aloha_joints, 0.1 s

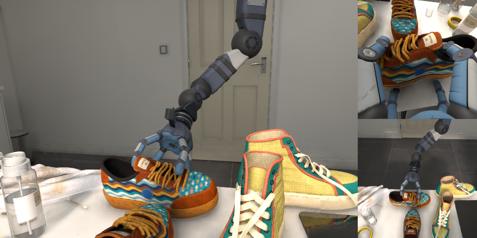R joints 30 -3 60 -47 -16 97, 382 46 812, 71 41 -58, 11 -87 -48, 139, tips 0 -81 146, 64 0 147, -1 74 147, -73 1 147. Torso joints 530. Base. Camera 646 513 1073, -56 -80 -23, -81 58 -4
[0.521, -0.047, 1.054, -0.819, -0.275, 1.700, 0.93, 0.000, -0.081, 0.146, 0.064, 0.000, 0.147, -0.001, 0.074, 0.147, -0.073, 0.001, 0.147, 0.530, 0.000, 0.000, 0.000]

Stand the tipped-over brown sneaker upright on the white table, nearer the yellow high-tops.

[0.466, -0.079, 1.172, -0.756, -0.375, 1.759, 1.00, 0.000, -0.086, 0.147, 0.084, 0.000, 0.147, 0.000, 0.086, 0.147, -0.091, -0.001, 0.145, 0.530, 0.000, 0.000, 0.000]
